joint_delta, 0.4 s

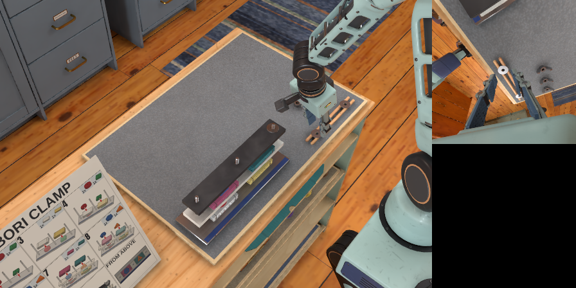R joints 31 26 19 131 -52 34 -45, 359 -167 65, -6 -31 -95, 98 -20 0, 39. Torso joints 311. Base. Camera -1 648 1064, 40 -47 -79, -75 -66 0

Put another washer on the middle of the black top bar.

R479538478499450477555497 B500500500
